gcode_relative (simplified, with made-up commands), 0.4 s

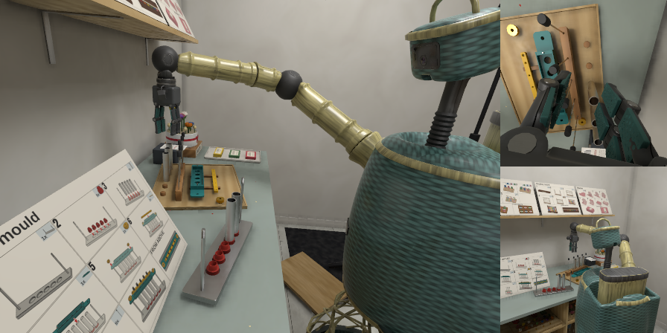R 857 -65 242, -1 0 -100, 100 10 -1, 46. Base. Camera 282 745 474, 28 -89 -35, -94 -33 8

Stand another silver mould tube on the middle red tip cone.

G91 G1 X37.2 Y-43.3 Z-42.9 A0.1 B0.1 C0.5 S45.6
